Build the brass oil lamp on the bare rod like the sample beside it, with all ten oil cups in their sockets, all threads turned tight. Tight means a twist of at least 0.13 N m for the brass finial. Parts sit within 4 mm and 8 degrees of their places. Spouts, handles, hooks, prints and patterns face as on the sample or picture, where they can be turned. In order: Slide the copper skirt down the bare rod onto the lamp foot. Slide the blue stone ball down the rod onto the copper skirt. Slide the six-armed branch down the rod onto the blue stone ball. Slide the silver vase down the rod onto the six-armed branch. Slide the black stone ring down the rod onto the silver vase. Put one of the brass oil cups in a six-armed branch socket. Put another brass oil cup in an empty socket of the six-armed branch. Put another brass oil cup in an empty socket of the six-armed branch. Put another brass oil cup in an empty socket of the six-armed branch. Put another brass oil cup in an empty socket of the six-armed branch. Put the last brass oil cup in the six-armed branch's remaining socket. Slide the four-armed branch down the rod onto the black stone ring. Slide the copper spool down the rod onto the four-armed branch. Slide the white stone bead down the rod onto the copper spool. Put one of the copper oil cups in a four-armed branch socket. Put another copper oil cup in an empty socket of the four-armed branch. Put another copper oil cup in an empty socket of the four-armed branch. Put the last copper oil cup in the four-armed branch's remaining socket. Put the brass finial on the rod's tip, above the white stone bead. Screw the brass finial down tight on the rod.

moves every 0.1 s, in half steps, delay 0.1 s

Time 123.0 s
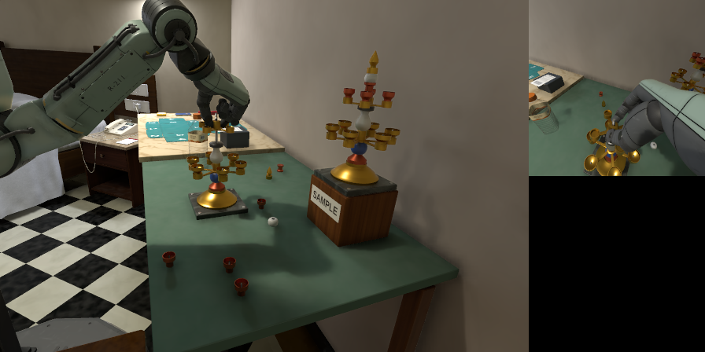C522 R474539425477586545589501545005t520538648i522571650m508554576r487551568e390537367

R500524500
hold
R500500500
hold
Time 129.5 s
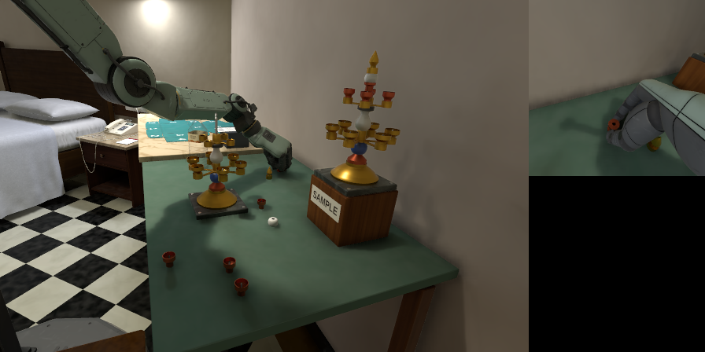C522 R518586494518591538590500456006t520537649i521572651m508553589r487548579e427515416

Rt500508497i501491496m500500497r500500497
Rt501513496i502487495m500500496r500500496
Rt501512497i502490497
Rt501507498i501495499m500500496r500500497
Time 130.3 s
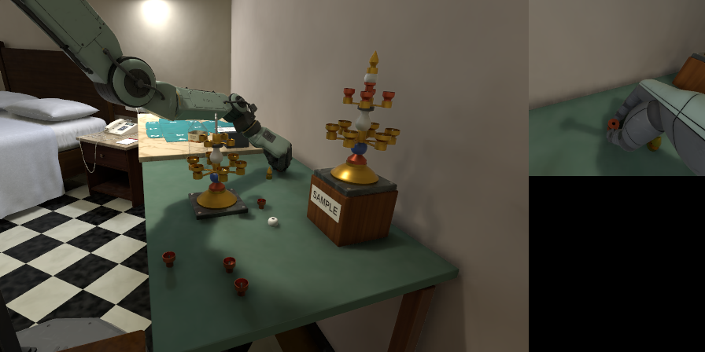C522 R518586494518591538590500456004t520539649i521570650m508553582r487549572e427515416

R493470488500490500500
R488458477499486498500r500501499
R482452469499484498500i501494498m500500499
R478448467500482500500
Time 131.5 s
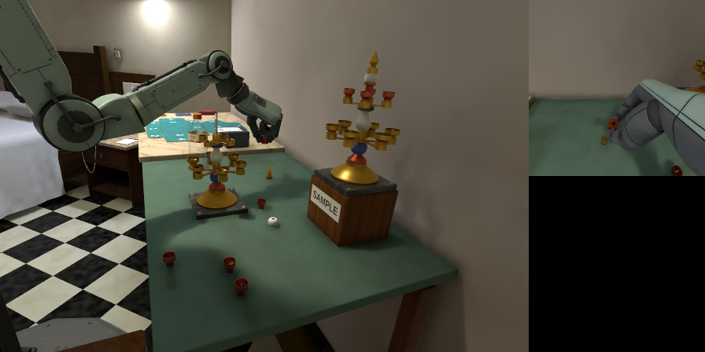C522 R501552468503590543600499497003t520540648i522569650m508554576r487551568e408533385

R457436432500472500500
R457436432503472501500
R460436433503472501500
R460436433503472501500
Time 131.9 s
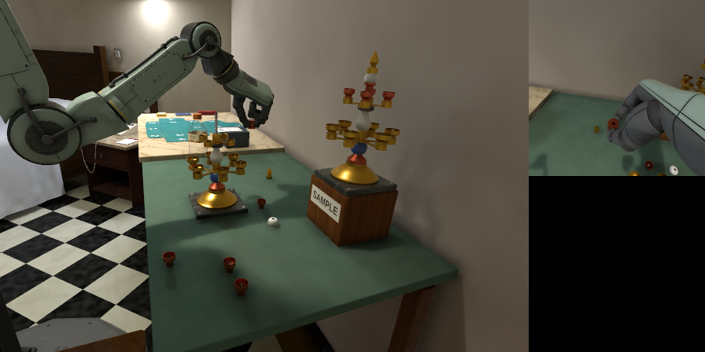C522 R492540454496590543599497515003t520540648i522569650m508554576r487551568e405534379

R457438432503472501500
R455446429501474502500
R455458429499476503500
R458472430496478505500
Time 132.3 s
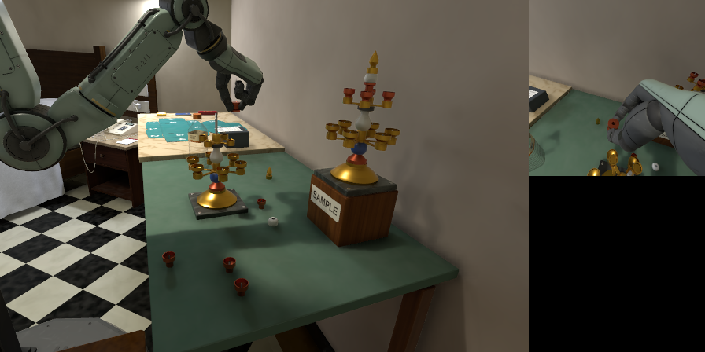C522 R481525437487589543593496537003t520540648i522569650m508554576r487551568e404535373

R465488442493480504500
R477502462493486504500
R489510481495492503500
hold
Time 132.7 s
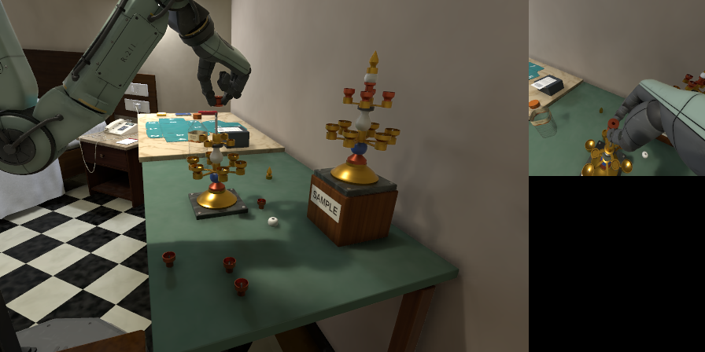C522 R474523426481590538588499547003t520540648i522569650m508554576r487551568e403535371

hold
hold
R502508496504500502500
R504516495509500504500
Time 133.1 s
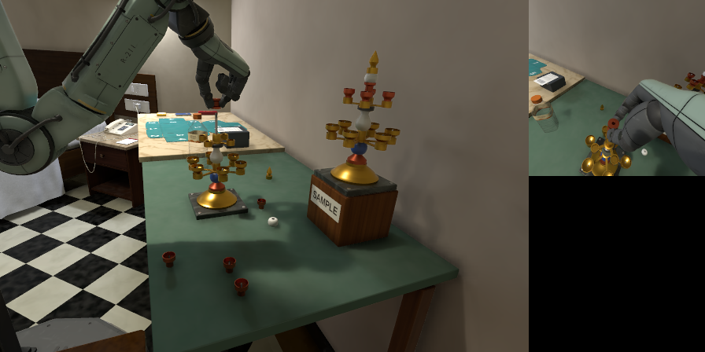C522 R474524426480591537587500549003t520540648i522569650m508554576r487551568e403535371

R502518496
R501518497503500501500
R500522500
R500532500
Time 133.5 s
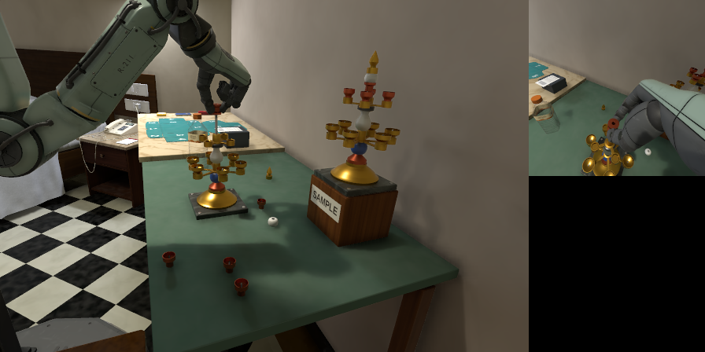C522 R474528425478589541587499549003t520540648i522569650m508554576r487551568e399536369

R500542500
R500546500t503511497
R500538500
R500524500
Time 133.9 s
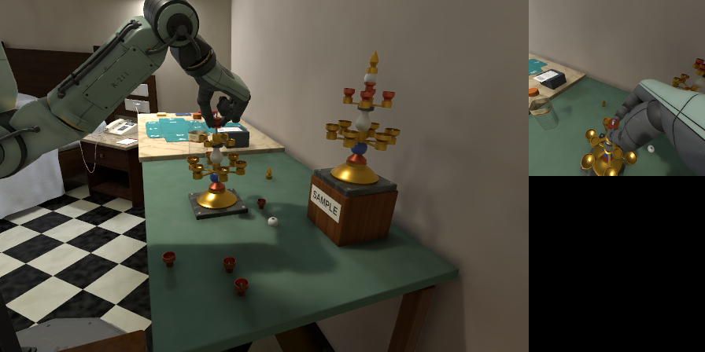C522 R474537425478589541587499549003t520540648i522569650m508554576r487551568e393537368

R500510500
hold
hold
Rt500506499i500495499
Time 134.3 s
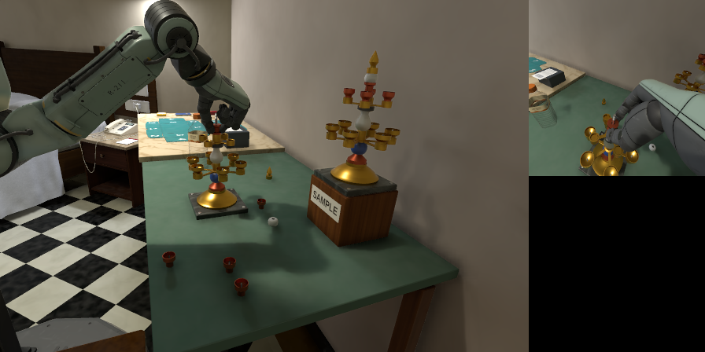C522 R474539425478589541587499549003t521539648i522569649m508554576r487551568e392537367

Rt499500500i500500501
Rt500499500i500501500
R500504500
Rt500499499i500501499
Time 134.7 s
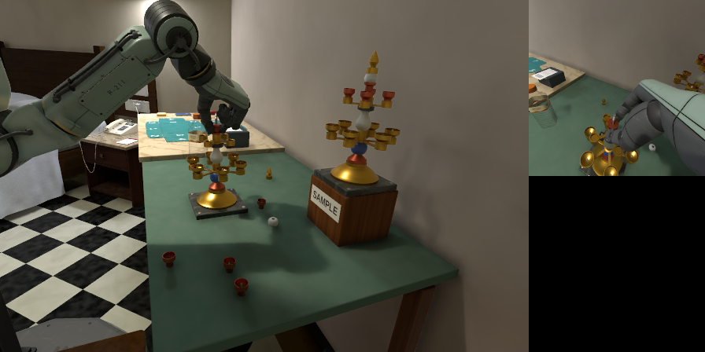C522 R474539425478589541587499549005t521538648i522570650m508554576r487551568e392537367

Rt500499500i500502500
Rt499495500i499506500m500500501r500500501
Rt499491500i498512500m500500502r500498506
Rt498490500i497513500m500498508r500497508
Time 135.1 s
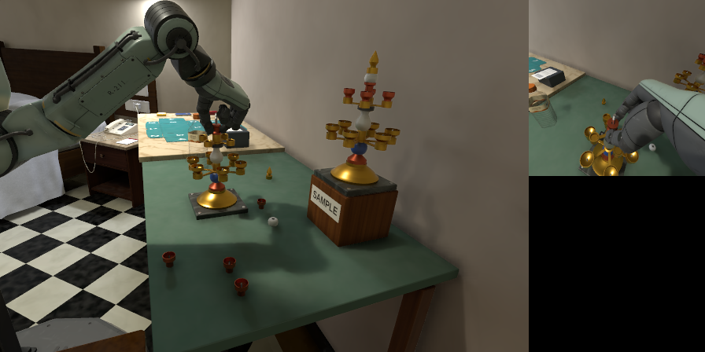C522 R474539425478589541587499549008t521536648i522572649m508554576r487551568e392537367

Rt499496501i499506501m500498510r500498508
Rt500501501m500500506r500499506
Rt500503500i500498500m500501504
Rm500500503r500500502
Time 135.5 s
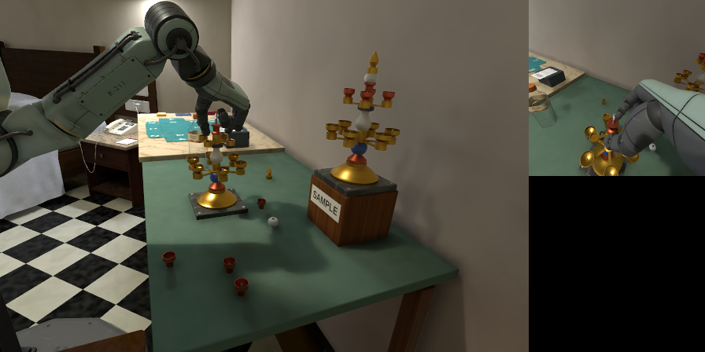C522 R474540425478589541587499549020t520528649i520583650m508552585r487548577e391537367

Rm500500503
Rm500500502
R502494496m500500502
R506486490499500498500
R511486479498502497500
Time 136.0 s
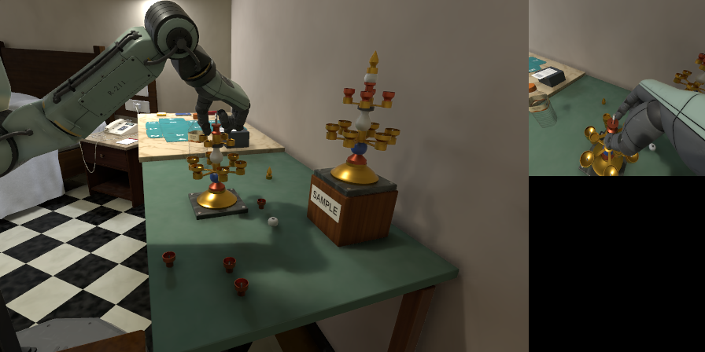C522 R475539425478589541587499549017t520531648i520582650m508552589r487548579e392537367

R519492470496504498500
R534506463493506497500
R552524462492508495500
R560546464491508496500
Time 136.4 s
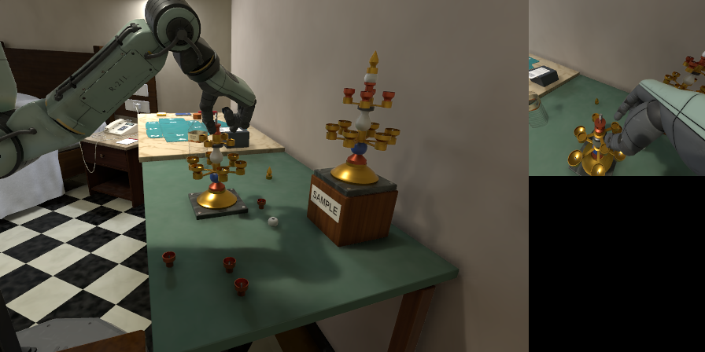C522 R479538418482590539589498546017t520531648i520582650m508552590r487548579e395536368

R559566467488510495500
R551582472488510495500
R541592478486512497500
R532594483485512495500
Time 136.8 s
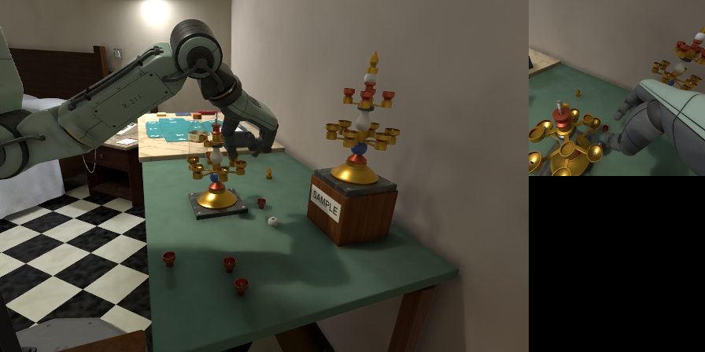C522 R492551411486593533591499541017t520531648i520582650m508552590r487548579e397536368

R526592489487512494500
R518578491490510494500
R511556496492508495500
R506532499
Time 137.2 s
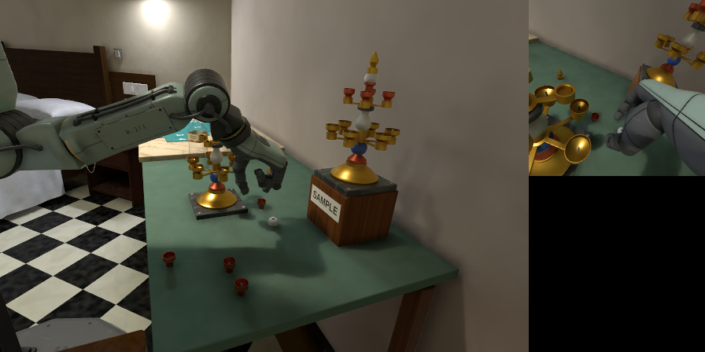C522 R499572408491596525595500532017t520531648i520582650m508552590r487548579e394537367

R500514500497502499500
hold
hold
hold
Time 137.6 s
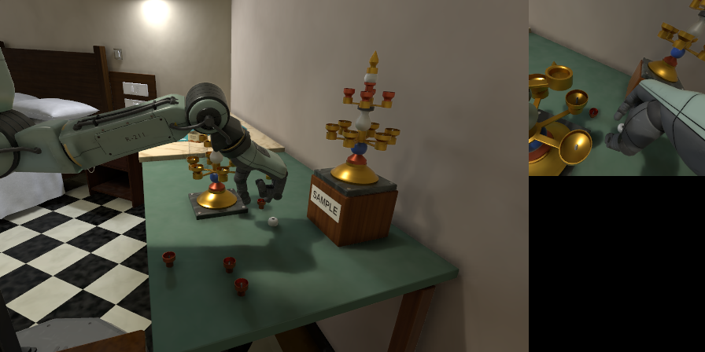C522 R500575408492597524595500531017t520531648i520582650m508552590r487548579e393537367

R500494500
R500482500e500484500
R500468500e500466500
R500456500e500458500
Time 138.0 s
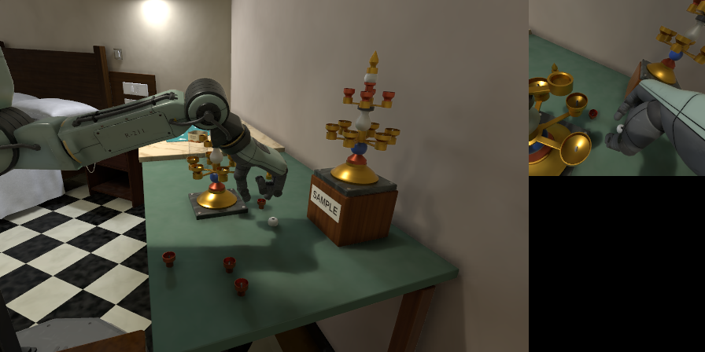C522 R500571408492597524595500531017t520531648i520582650m508552590r487548579e393533367

R500450500e502458499
R500450500e502458499
R500458500e500458500
R500462500e500458500
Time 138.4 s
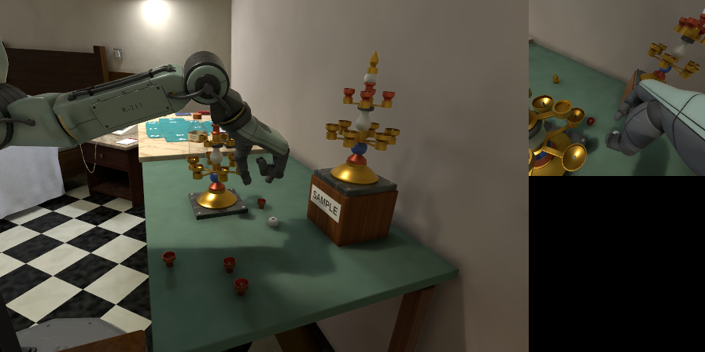C522 R500560408493597524595500531017t520531648i520582650m508552590r487548579e393524367

R500464500e500458500
R500472500e497460499
R500488500
R500498500
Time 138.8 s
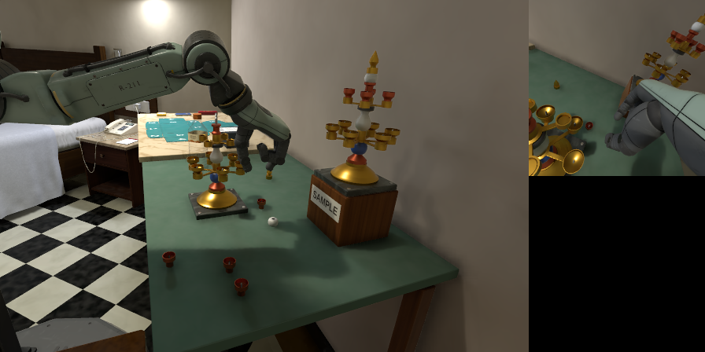C522 R500555408493597524595500531017t520531648i520582650m508552590r487548579e393516367

hold
hold
hold
R505514497499502498500t499495500i499504500
R513532490497502499500i499505500
